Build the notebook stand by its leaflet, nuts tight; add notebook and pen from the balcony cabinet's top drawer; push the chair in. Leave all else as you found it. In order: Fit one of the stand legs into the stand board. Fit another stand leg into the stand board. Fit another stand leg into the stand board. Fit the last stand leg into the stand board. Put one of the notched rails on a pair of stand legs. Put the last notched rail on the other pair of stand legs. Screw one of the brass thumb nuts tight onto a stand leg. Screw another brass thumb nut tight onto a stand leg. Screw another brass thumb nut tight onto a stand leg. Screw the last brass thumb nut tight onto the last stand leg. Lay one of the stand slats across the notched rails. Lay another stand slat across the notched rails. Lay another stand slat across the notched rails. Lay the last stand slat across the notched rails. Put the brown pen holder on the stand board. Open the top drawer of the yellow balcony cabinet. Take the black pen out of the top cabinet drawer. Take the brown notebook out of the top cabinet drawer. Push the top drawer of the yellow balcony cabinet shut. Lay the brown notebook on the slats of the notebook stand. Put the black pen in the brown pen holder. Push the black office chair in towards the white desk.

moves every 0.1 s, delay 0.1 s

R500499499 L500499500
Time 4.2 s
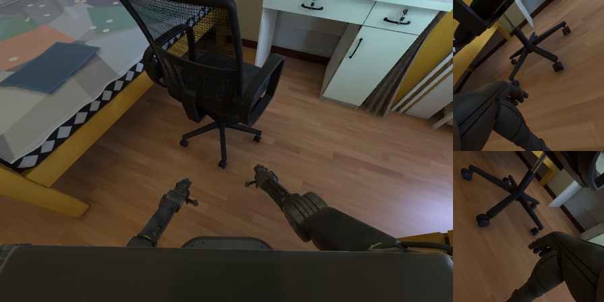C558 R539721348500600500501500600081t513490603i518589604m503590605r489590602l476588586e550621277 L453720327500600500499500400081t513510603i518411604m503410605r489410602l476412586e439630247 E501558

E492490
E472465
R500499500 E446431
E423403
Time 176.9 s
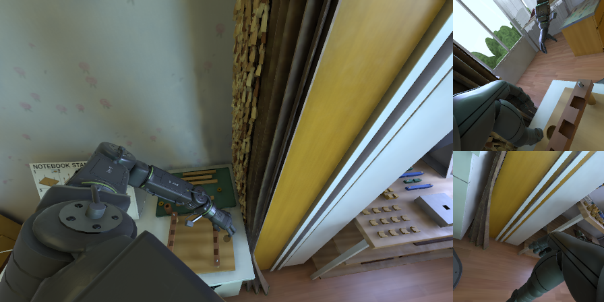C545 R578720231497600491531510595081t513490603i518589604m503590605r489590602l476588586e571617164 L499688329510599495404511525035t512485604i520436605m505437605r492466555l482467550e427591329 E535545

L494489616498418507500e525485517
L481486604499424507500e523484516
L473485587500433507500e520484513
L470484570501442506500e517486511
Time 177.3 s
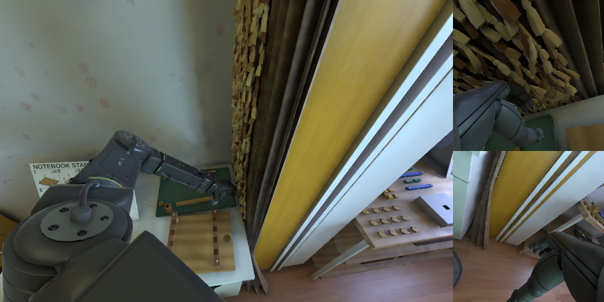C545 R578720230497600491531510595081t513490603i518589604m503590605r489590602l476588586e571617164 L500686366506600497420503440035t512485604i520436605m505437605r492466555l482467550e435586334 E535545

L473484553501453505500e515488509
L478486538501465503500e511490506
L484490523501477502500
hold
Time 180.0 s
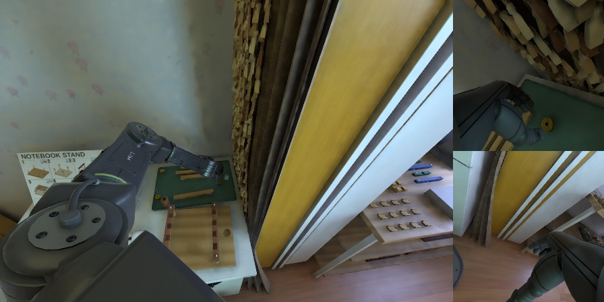C545 R578720230497600491531510595081t513490603i518589604m503590605r489590602l476588586e571617164 L489684389500600500474500403035t512485604i520436605m505437605r492466555l482467550e442583338 E535545

L500533499
L500526499
L499516499
hold
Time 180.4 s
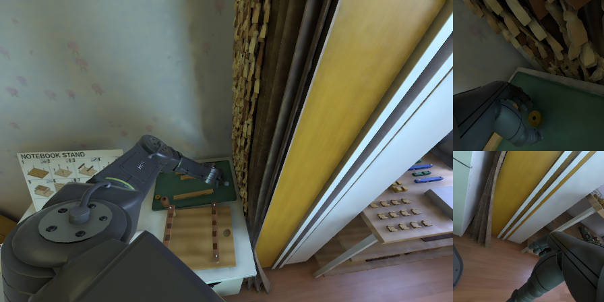C545 R578720230497600491531510595081t513490603i518589604m503590605r489590602l476588586e570617164 L490694389500600499475499403035t512485604i520436605m505437605r492466555l482467550e448591335 E535545

L499502499501500500500
hold
hold
hold
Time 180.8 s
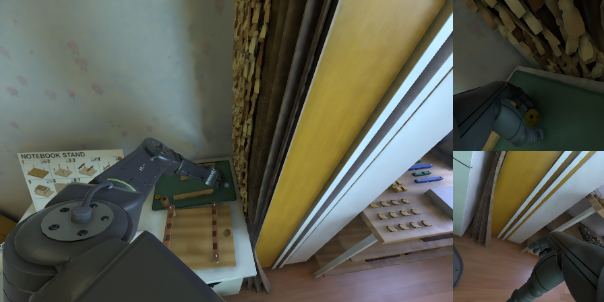C545 R578720230497600491531510595081t513490603i518589604m503590605r489590602l476588586e571617164 L489696389499600500475500403035t512485604i520436605m505437605r492466555l482467550e449593334 E535545

Lt500497500i500502500m500502500
Lt500495500i500505500m500505500
hold
Lt500496500i500505500m500505500
Lt500496500i500505500m500505500
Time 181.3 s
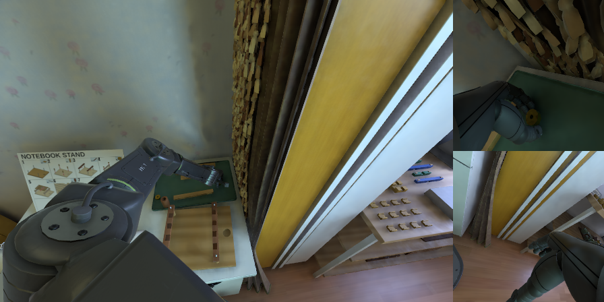C545 R578720230497600491531510595081t513490603i518589604m503590605r489590602l476588586e571617164 L489696389499600500475500403027t512480604i520441605m505442605r492466555l482467550e449593334 E535545

Li500505500m500505500
Lt500496500i500505500m500505500
Lt500501500i500501500m500505500
Lm500505500
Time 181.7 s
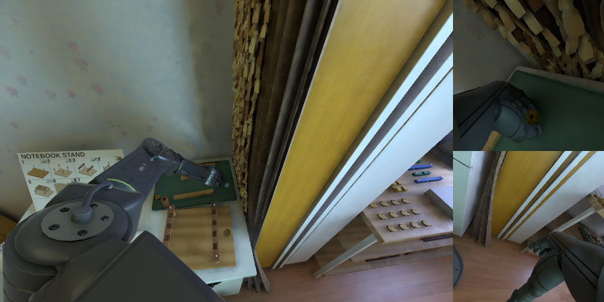C545 R578720230497600491531510595081t513490603i518589604m503590605r489590602l476588586e571617164 L489696389499600500475500403019t512478605i520445606m505447605r492466555l482467550e449593334 E535545

Lt501494499i500503499m500502499
Lt501486497i499506499m500503498r500500498l500500498
Lt501488497i499505499m500501498l501500498
Lt501489497i499505498m500503498r500500497
